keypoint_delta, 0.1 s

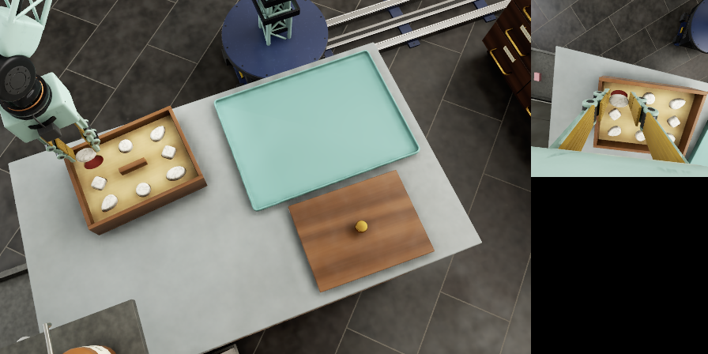R -466 971 417, 0 100 0, 90 0 43, 48. Camera 1083, -2 94 33, 100 2 0

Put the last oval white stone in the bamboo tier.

R501510500504501502495501498
